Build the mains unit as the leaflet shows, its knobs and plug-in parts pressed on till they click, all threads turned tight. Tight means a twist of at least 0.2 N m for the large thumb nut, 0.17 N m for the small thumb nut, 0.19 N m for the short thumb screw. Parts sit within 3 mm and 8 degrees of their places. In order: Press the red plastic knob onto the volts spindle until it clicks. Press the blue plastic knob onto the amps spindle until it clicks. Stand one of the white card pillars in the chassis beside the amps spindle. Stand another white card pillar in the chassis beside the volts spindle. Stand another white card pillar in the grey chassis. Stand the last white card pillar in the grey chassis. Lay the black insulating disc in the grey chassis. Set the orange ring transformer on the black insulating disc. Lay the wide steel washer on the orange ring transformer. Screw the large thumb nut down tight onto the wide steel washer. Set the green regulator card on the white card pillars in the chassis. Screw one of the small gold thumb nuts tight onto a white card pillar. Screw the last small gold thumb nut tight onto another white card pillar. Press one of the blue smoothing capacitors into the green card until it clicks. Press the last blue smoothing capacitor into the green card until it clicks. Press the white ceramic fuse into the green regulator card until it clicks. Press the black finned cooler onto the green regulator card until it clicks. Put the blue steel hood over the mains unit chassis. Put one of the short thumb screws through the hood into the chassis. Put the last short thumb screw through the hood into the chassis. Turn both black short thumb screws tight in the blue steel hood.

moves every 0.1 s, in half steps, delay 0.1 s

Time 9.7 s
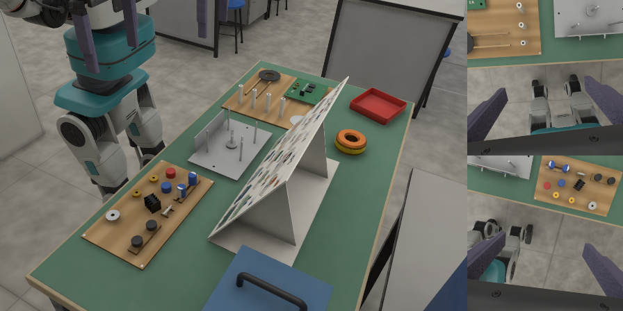C541 R441596435500600500461500408128e369540418 L492608512500600500461500408128e508553585

hold
B501500494
B504500480
B507500462
R499502497 B510499448
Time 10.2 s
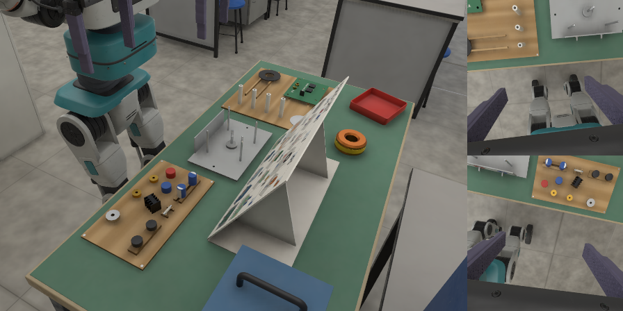C541 R438596434500600500457500410128e366540419 L491608509500600500457500410128e510553582

L499500497 B512499441
R498500499 L499500497 B511500442
B509500451
B506500466
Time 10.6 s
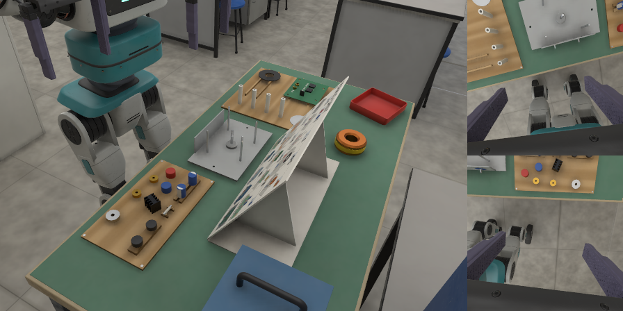C541 R423596426500600500442500418128e351540424 L489608491500600500442500419128e519553561

B503500484
R502500501 L501500503
hold
hold
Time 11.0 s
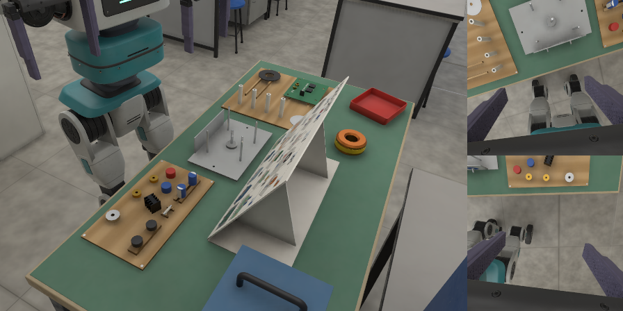C541 R419596425500600500438500421128e345540427 L488608487500600500438500421128e522553553

hold
hold
hold
R501500498501502498500
R500502494503508497500
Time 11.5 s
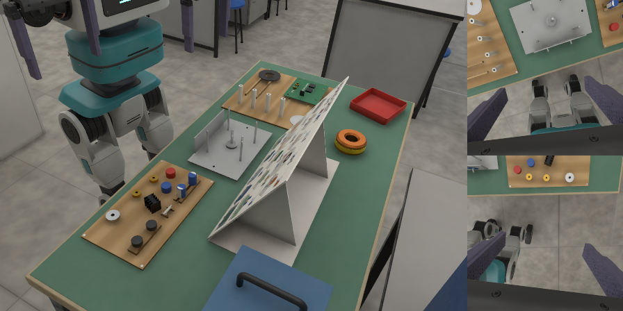C541 R419596425500600500439500421128e345540427 L488608487500600500439500421128e522553553

R498504488507514494500e486514498
R499506487510518491500e479520498
R501506483514522488500e476528494
R500510478516528487500e474534494
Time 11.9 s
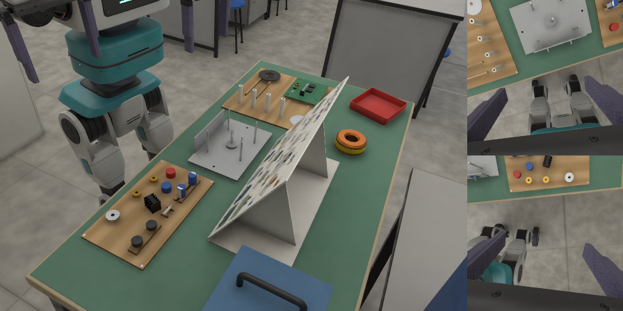C541 R419597423506600506430508429128e341545426 L488608487500600500439500421128e522553553

R500514474521532485500e473540493
R503518473524534484500e473548491
R507522473528536486500e477552488
R510528472530538486500e480560485
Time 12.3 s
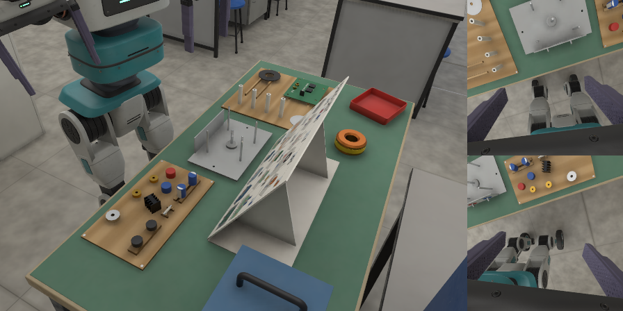C541 R420600417521596520417528451128e335555424 L488608487500600500439500421128e522553553

R515534474534538486500e483566484
R521540476536536487500e490568483
R528546479539534490500e497570481
R535550484540532493500e504572480
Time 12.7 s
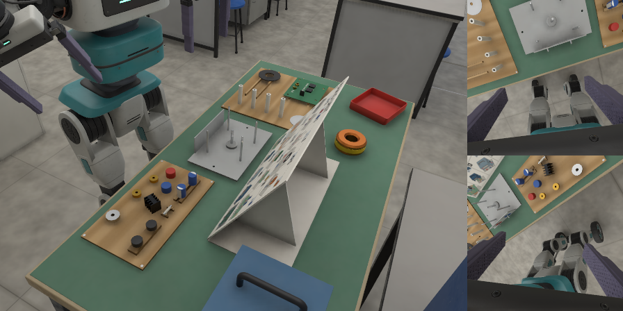C541 R424608412538585536412546486128e333571420 L488608487500600500439500421128e522553553

R542554492540530497500e514570478
R550556499541526500500e525568476
R556558506540522503500e534566475 Le500502500
R560558512538520507500e540560476
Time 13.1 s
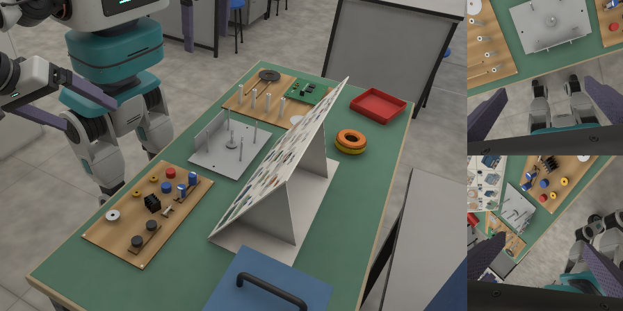C541 R432618410549572550413547516128e336582416 L488608487500600500439500421128e522553553

R568556519537516509500e550552473
R567558526534512512500e553546477
R566552528527510513500e554536479
R561550532524508516500e556524480
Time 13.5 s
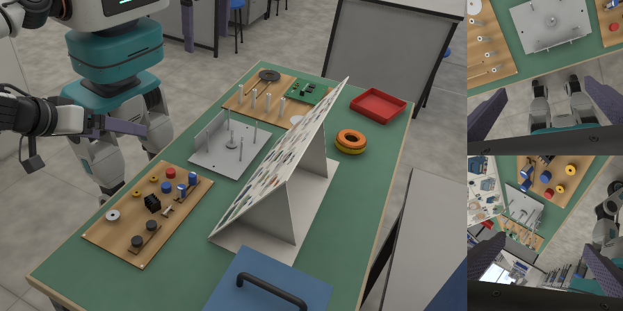C541 R446630414551559562414534538128e347594410 L488608487500600500439500421128e522553553

R555546534519504517500e554520484
R552542532515504517500e554514485
R546538530510504517500e551508487
R539534527508502516500e548506489
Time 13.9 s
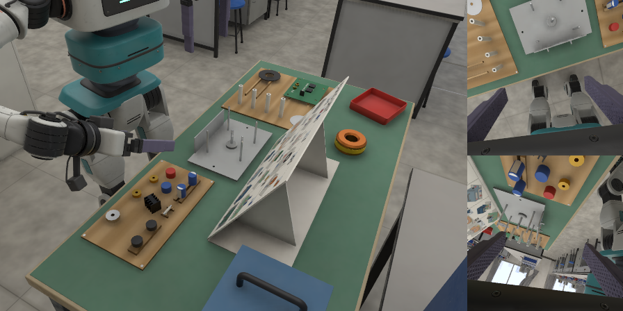C541 R459641421546555570412516546128e360599406 L488608487500600500439500421128e522553553

R532530522505502513500e541500491
R525524519504502512500e531494493
R520518515502500510500e528500496
R515512511501500507500e520500498
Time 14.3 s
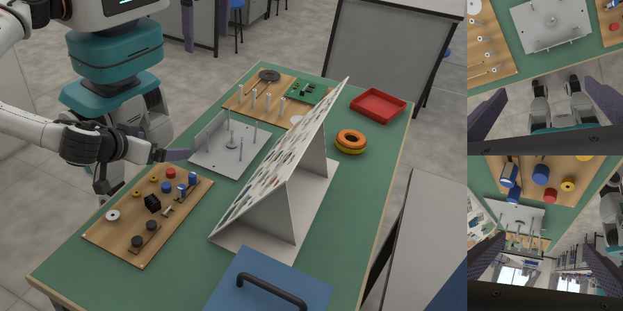C541 R466647426541556572412504547128e369599404 L488608487500600500439500421128e522553553

R508510506e512498498
R503504503499500502500
hold
hold
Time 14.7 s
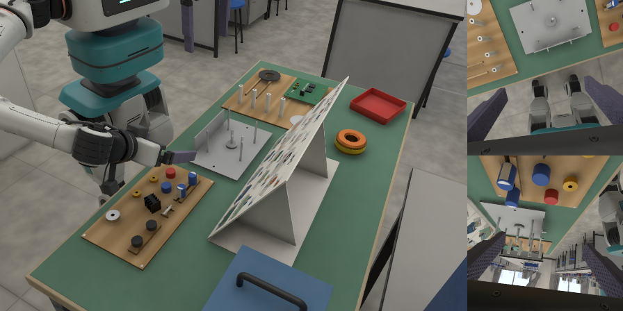C541 R468649428539557572412500547128e372599404 L488608487500600500438500421128e522553553

hold
R499532497500500500460 L511494489500498500460
R499562497500500500460 L523494475500496500460
R500570500500500500460 L536530454500494500460
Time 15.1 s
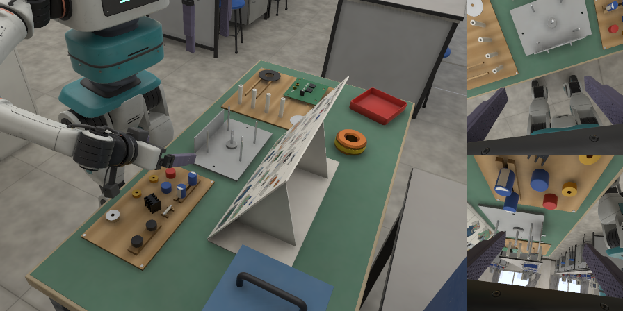C541 R468654428538557572412500547128e372600404 L490607486500600500439500421128e522553553

R502560501500502500460 L546570441500492500460
R501536498500502500460 L552590437500490500460
R501512498500500500460 L552592437498490499460e499544461
L552592437498490499460e495544459
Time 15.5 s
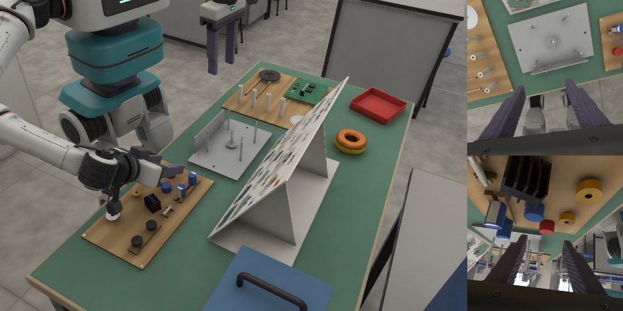C541 R468664427539557572412500548048e374605405 L500622473499600501445500417056e522560545

L553592435498490499460e491546455
L553592435498490499473
L549594440499490497500
L535602458
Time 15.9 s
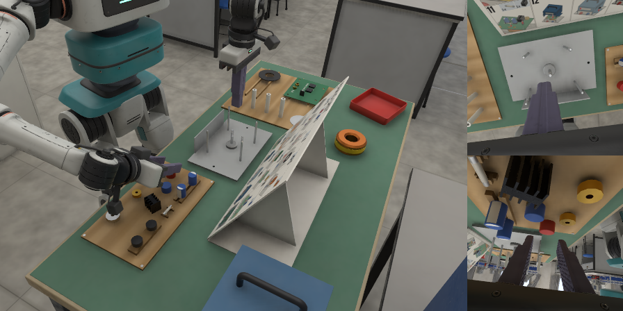C541 R468664428539557572412500547039e375605405 L511642459499600501451500413000e520570535

L517608479
L506588492496498498500
L501560498e501526498
L500530500498500499500
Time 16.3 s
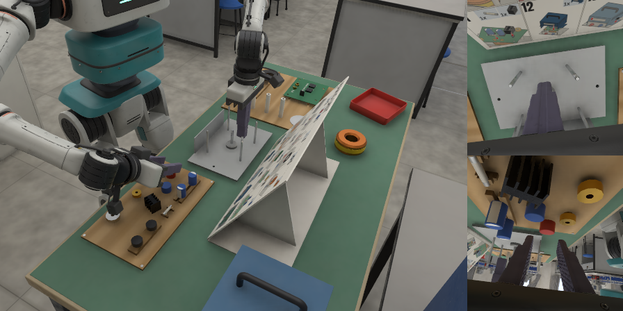C541 R468664428539557572412500547039e375605405 L514662455500600500453500412000e518583529

hold
hold
hold
R501524503 L501516498
R502546505 L501534498
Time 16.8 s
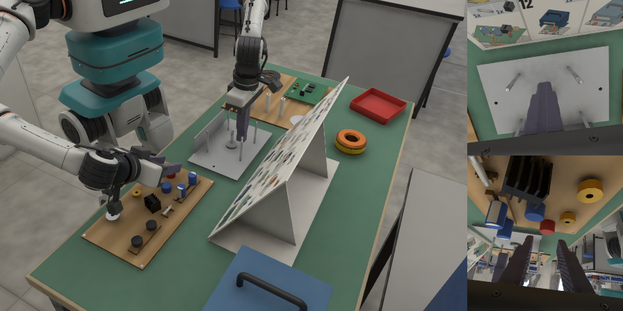C541 R468664428539557572412500547039e374605405 L514664455500600500453500412000e518584529

R503536503 L500540500
R500512500 L500536500
L502520501
hold
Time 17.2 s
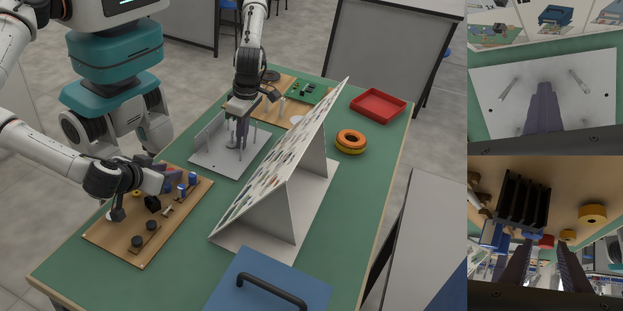C541 R469671428539557572412500547039e376608406 L514672455500600500453500412000e517589529

L500500500
hold
R500500500500500500460
hold
hold
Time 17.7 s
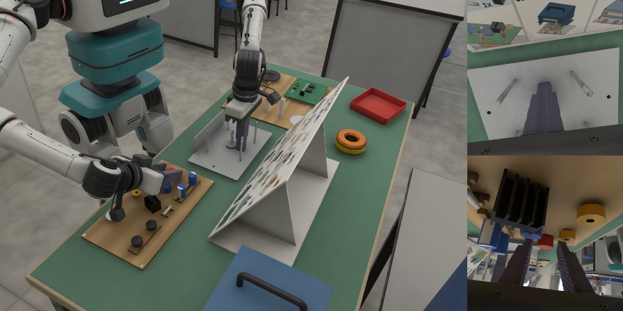C541 R468671428539557572412500547039e376608406 L514673455500600500453500412000e517589529

hold
hold
hold
R500496500
R499478502
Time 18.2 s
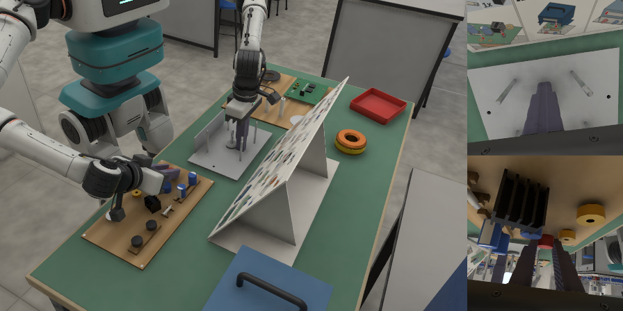C541 R468671428539557572412500547024e376608406 L514673455500600500453500412000e517589529

R501462507495494502500
R500472530479476509500
R500494556461458516500e556462491
R503508571446446516500
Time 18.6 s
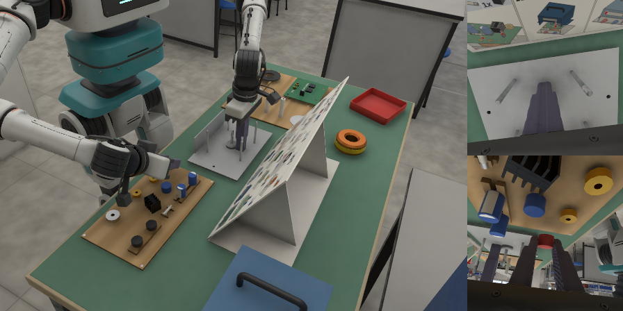C541 R468665433528566570407501536024e377605404 L514673455500600500453500412000e517589529

R505510571439440511500
R508508570438440504500 L500506500
R510506569439440496500 L500512500501502498500
R515504569440440488500 L500516500
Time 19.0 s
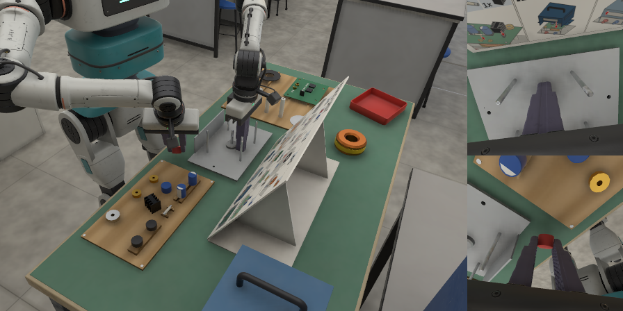C541 R470667449498593537400501492024e397597404 L514673455500600500453500412000e517589529

R520502567440440482500 L500522500500500500500
R526500567443440476500 L500526500
R531498571447438471500 L500532500
R533496572451438462500 L500536500
